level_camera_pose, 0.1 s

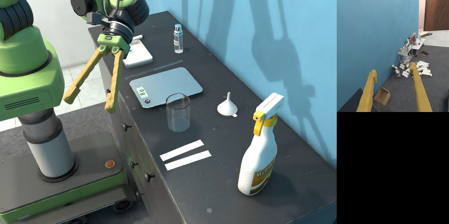R -188 412 503, -33 49 -81, -90 8 42, 96. Camera 658, -3 66 75, 100 5 0
R453603376467549419410508542096

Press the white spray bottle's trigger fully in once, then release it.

R462603379481544412404510526096
